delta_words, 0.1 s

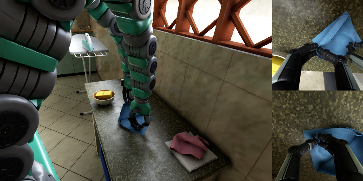R 31 493 548, -2 100 1, -88 -3 47, 0, tips 0 -6 143, 12 8 144, -12 7 145. L -23 437 680, 0 100 0, 41 0 -91, 0, tips 0 6 143, 12 -6 145, -12 -7 145. Camera 511, 2 48 88, 100 -4 0

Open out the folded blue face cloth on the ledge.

R left 2 up 16 away 4 tipaway 0 open 1t500504499i500497499m500496499 L right 0t500495498i500505498m500505498
